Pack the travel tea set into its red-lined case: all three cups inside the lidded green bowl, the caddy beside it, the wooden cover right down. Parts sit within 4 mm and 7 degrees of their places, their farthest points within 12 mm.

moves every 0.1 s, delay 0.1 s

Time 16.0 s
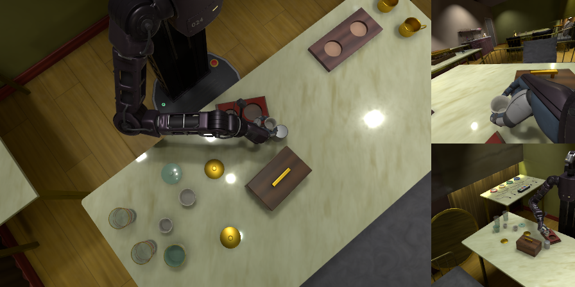C579 R551725308559563550565500424022t513514605i512560605m505538553r492535547l482534543e443706310

B519543487
B515535489
B511526492
B507516494
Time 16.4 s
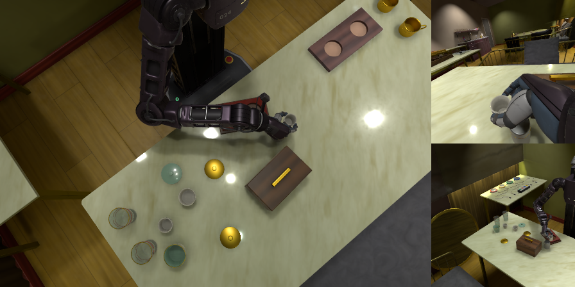C579 R564725310561563549562500422022t512514604i512560605m505538553r492536547l482535542e454706315

B503507497
hold
hold
hold
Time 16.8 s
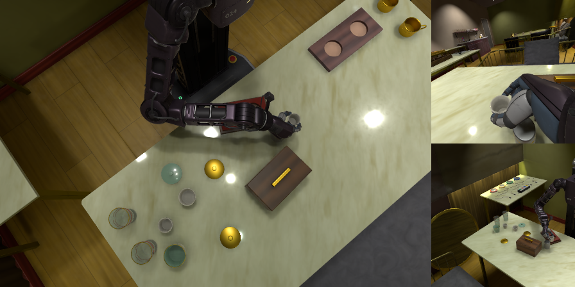C579 R565725310562562548562500421022t512514604i512560605m505538553r492536547l482535542e457706316

hold
hold
R492500494500504500500
R482501487500509500500
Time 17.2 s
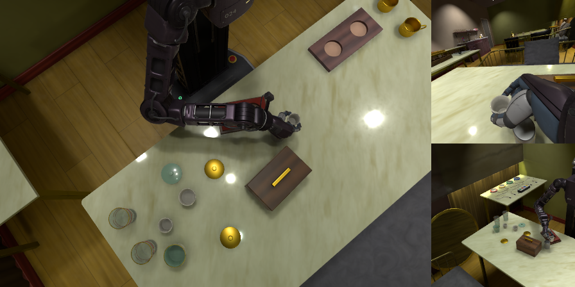C579 R565725310562562548561500421022t512514604i512560605m505538553r492536547l482535542e457706316

R472502481500513500500
R466502477500516500500
R463502474500518500500
R463502473500519500500
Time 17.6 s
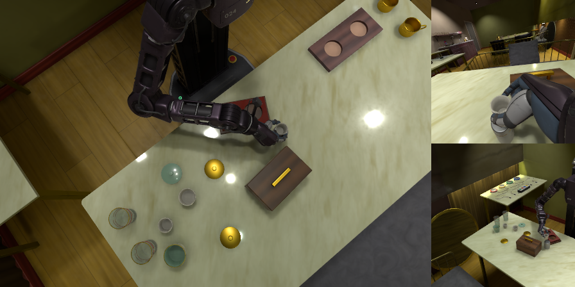C579 R551726299571562533541501409022t512514604i512560605m505538553r492536547l482535542e445705324

R463502473499519500500
R462503473499520500500
R462503473500520500500
R463503473500519500500
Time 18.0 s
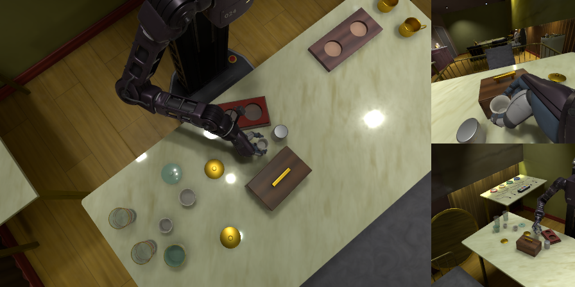C579 R535727287577562512515500401022t512514604i512560605m505538553r492536547l482535542e437705334

R464503473500519500500e491501520
R463503472500520500500
R463503472500520500500
R464503473500519501500
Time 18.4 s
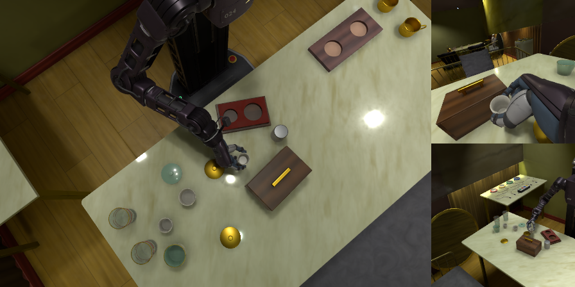C579 R521728276578562493491500400022t512515604i512560605m505538553r492536547l482535542e434706340

R464503473500519500500
R464503473500519500500e505506512
R464503472500520500500e507507508
R465503472500519500500
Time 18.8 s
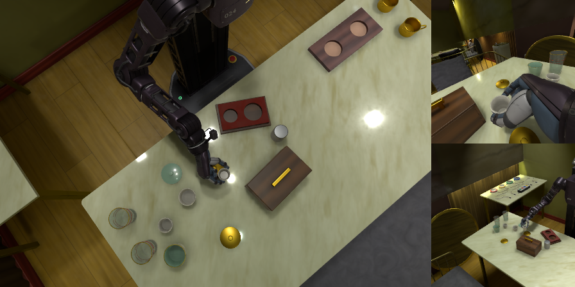C579 R506729264573562473465500406022t512515604i512560605m505538553r492536547l482535542e435708347

R465503472500519500500
R465503472500519501500
R464504472500520501500t500513498i503487497
R465503473499519500500e516507494
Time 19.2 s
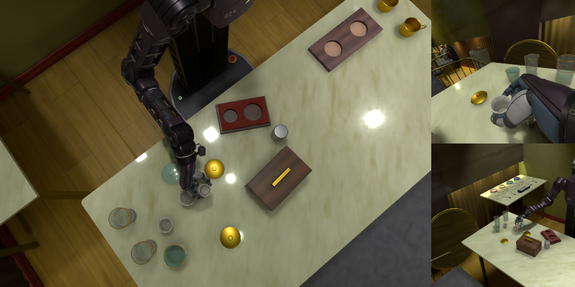C579 R490730252563562454441500419022t512515604i512560605m505538553r492536547l482535542e439711348

R465503473499519500500e516505491
R465503472500519500500e517505487
R465504472500520500500e519505483
R465505472500520501500
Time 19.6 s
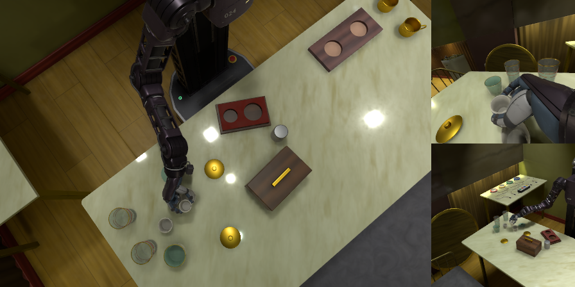C579 R474732239549562439421501438022t511515604i514560605m505538553r492536547l482535542e446713344

R467505473500518501500
R470506475500517500500
R477506480500514500500t503513498
R483505486500510501500
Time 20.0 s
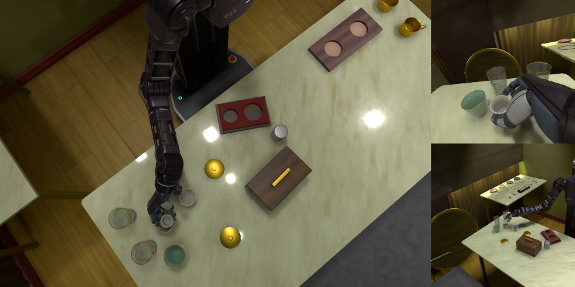C579 R460734228532562428408501460022t511515604i514560605m505538553r492536547l482535542e454714336

R490504492500506501500
R495503496
R499501499500501500500
hold
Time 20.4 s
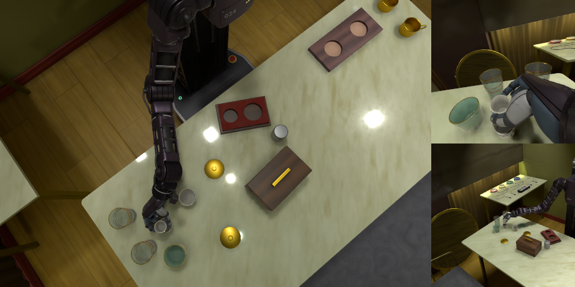C579 R456736225526562426406500466022t512514604i514560605m505538553r492536547l482535542e457714332

hold
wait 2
R504506501501500499500e499499499
R506512501502500498500
R505515501502500499500
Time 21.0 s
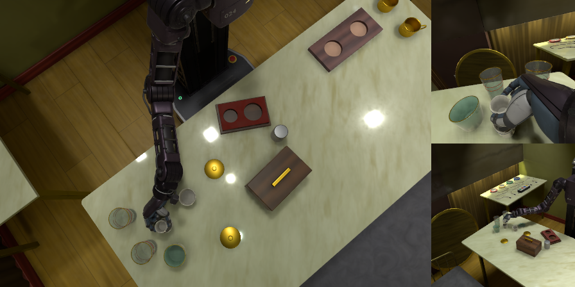C579 R457739225527563427406502467022t512514604i514560605m505538553r492536547l482535542e458714332

R503516501
R501515501t503513498i500487497
R501513501t502510499i500490498
R501508500t500503500i500497500
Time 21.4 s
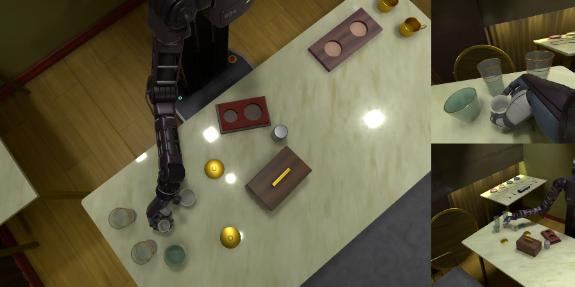C579 R458745225527564428406502467022t513514604i512560605m505538553r492536547l482535542e460715332

R501504500t499499500i502501500
R500502501t499497500i501503500
Rt499495500i500505500
Rt500487500i499516500m500499504r500500503l500499503
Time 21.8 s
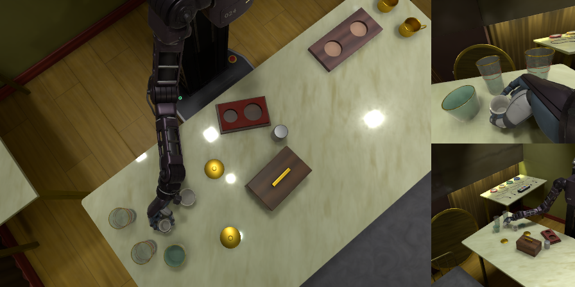C579 R458746225527564428406502467025t512512604i514562605m505538553r492536547l482535542e460715332

Rt500489500i499518499m500500505r500499503
Rt500494500i499511499m500500505r500498506l501498505
Rt500498500m500500505r500500504l500499502
Ri499499500m500500504r500500503l501498503
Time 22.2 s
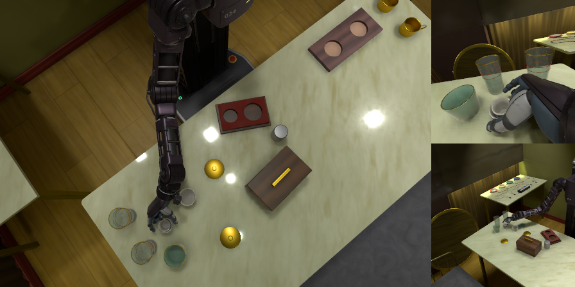C579 R458747225527564428406502467044t512501605i513578605m505537558r492534552l482533547e460715332

Rm500499504r500500502
Rl501499502
Rt500501500r500500502
R499502501
R498504502t500504500i500493501r500500501l500501501
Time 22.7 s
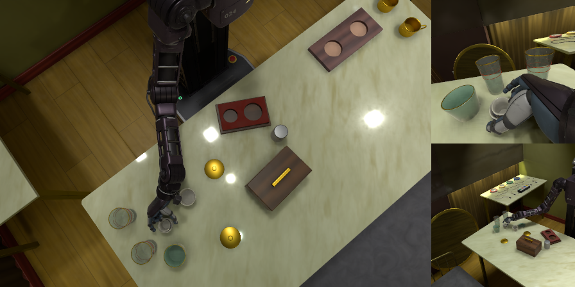C579 R457747225527564428406502467043t512501605i512577605m505536562r492534555l483532549e460715332

R498504502
R500502501t500504500
Rt500503500i500497500
R501500501t500503500i500497500
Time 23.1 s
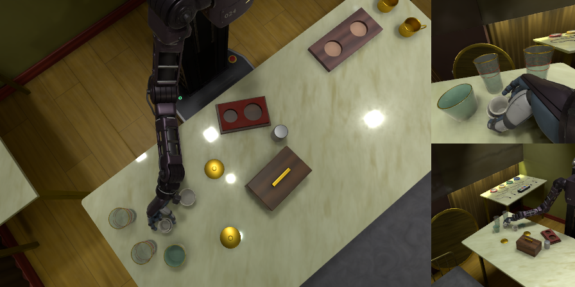C579 R457748225527564428406502467035t512506605i512570606m505536562r492534555l482533550e460715332

Rt500503500
Rt500503500i500496500
Rt500504500i500495500
Rt500499500
Rt501503500i501497499
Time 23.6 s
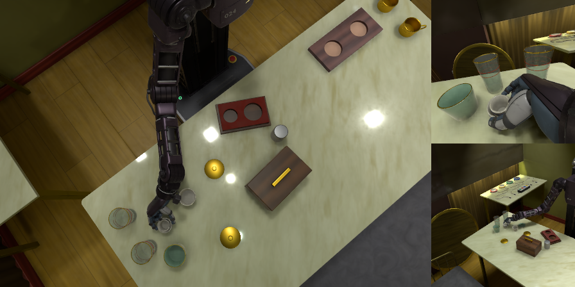C579 R457748225527564428406502467031t512508605i512567606m505536562r492534555l482533550e460715332

Rt500509500i501492499m500500498r500500498l500500499
R500499500t501516499i502488498m500500497l500500498
Rr500500497
Rt501515498i502486498m500500497l501500498
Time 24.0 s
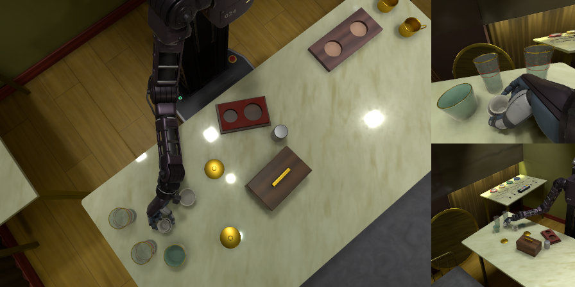C579 R457748225527564428406502467029t512509605i513566605m505536560r492534553l482533548e460715332

Ri501486498m500500497r500500498l501500498
Rr500500498
Rm500500497r499500498l500500498
R501493501
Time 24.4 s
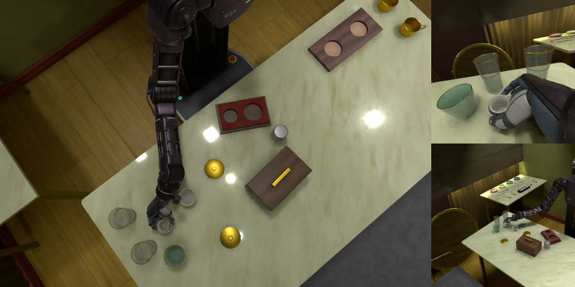C579 R457748225527564428406502467029t513510605i513566605m505536557r492534551l483533546e460715332

R501482502m500500497r500500498l500500498
R505472507500497500500e486499506
R511466516500493500500e480499513
R519469526500489500500m500501499r500501498l500501499e479500522
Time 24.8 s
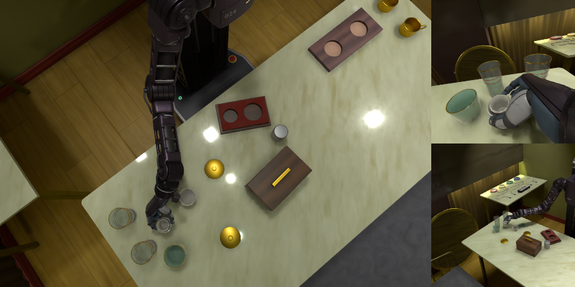C579 R458740227529564429407502464029t513510605i513566605m505536554r492534549l482533544e458715333

R525477533499486500500e479500528
R528487537499484500500e479500530
R527495535500485500500e481499528
R523501529500487501500
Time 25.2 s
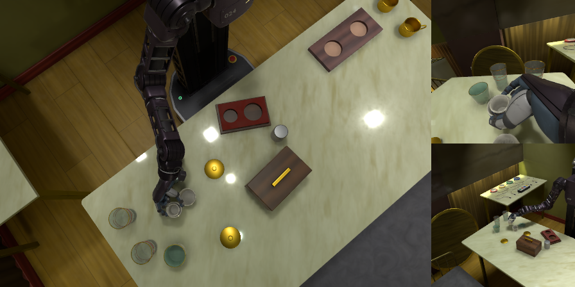C579 R468732241542563435415502447029t513510605i513566605m505537553r492535548l482534543e449715344

R517505522500490500500
R511506514500494500500r499501499l500501499
R506505507500497500500
R503503502
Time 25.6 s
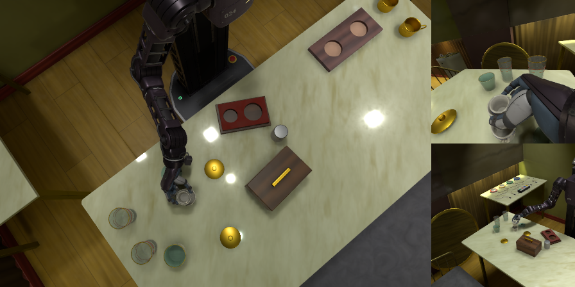C579 R475734249549564441423501437029t513510605i513566605m505537553r491535547l482535543e445715352

R501502500
hold
hold
hold
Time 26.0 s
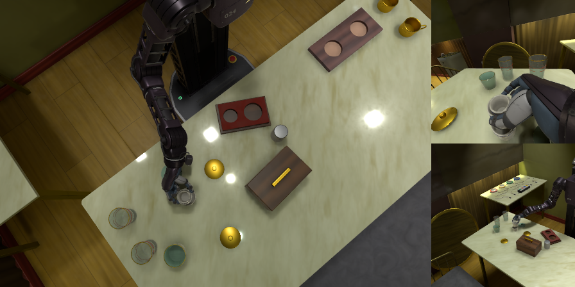C579 R475734249550564441423502437029t513510605i513566605m505537553r491536547l482535543e445715352

R501505500500500499500
R502511500501500498500
R502513501
R501513501
R501513501
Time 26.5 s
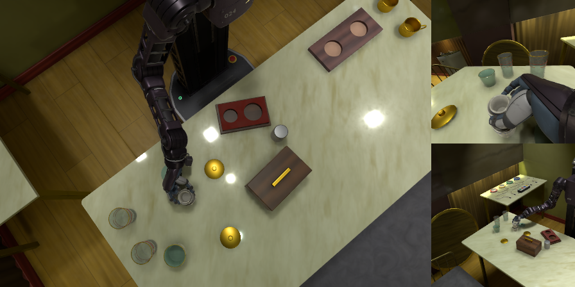C579 R475738249551563442423504437029t513510605i513566605m505537553r491536547l482535543e447715353

R501513500
R501512500
R500510500t501510499i501489499e500500500
R500506501t500504500i500496500
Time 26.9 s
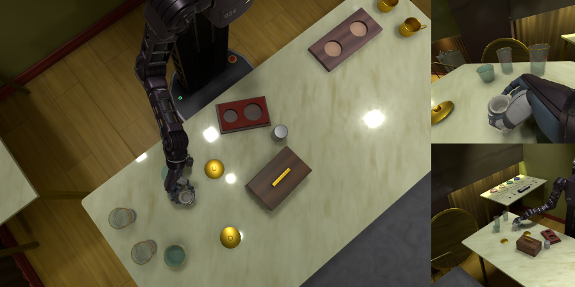C579 R475744249551563442423504437029t513510605i513566605m505537553r491536547l482535543e449716353

R500503501t500499500i500501500
Rt500497500i500503500
Rt500495500i500505500
Rt500487499i500514499m500499504r500500503l500499503
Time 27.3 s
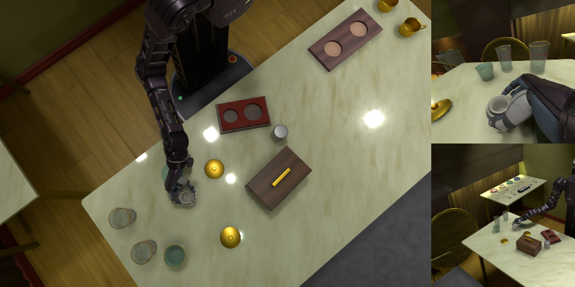C579 R475746249551563442423503437032t512508605i512568606m505537553r491536547l482535543e449716353

R501500500t500490500i500512500m500500505r500499503
Rt500494500i500507500m500500506r500498506l500498505
Rt500498500i500503500m500500505r500500504l500499502
R501499500501500501500m500500504r500500503
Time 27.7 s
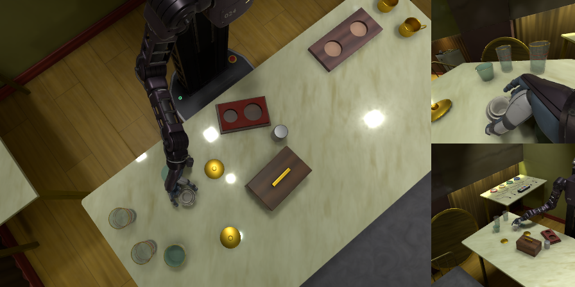C579 R475746249551563442423503437049t512497604i512581605m505537558r491534550l481534546e449716353

R501499500502500502500m500500503r500500502l501500501
R501499500502500502500r500500502
R501500501
R501503501501500501500r500500501l500500501
